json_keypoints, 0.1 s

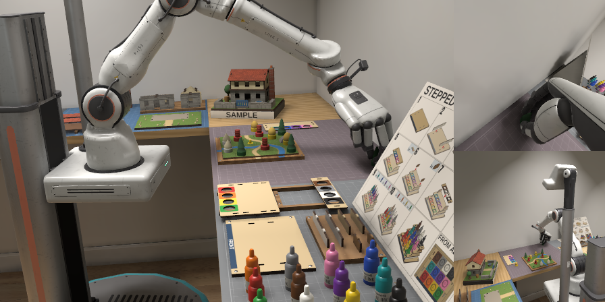R 789 -39 32, 18 11 -98, 50 -87 0, 13, tips 21 47 176, 34 81 178, 9 82 178, -14 59 82, -31 58 74. Base. Camera 542 -1332 464, -11 95 -30, 99 10 -5
{"arm": {"points": [767.4, -51.9, 149.0, 780.6, -24.8, 31.7, 797.3, -53.7, 31.6], "thumb": [21.3, 46.8, 176.2], "index": [34.1, 81.3, 178.0], "middle": [8.5, 81.6, 177.6], "ring": [-13.8, 58.6, 81.6], "little": [-30.6, 58.4, 74.1]}, "base": [0.0, 0.0, 0.000]}

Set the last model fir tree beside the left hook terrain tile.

{"arm": {"points": [766.7, -51.0, 177.0, 782.9, -29.6, 59.6, 793.1, -46.8, 59.5], "thumb": [22.3, 53.7, 174.9], "index": [33.1, 76.3, 176.0], "middle": [9.1, 76.9, 175.8], "ring": [-14.8, 60.6, 79.6], "little": [-30.5, 58.8, 72.8]}}
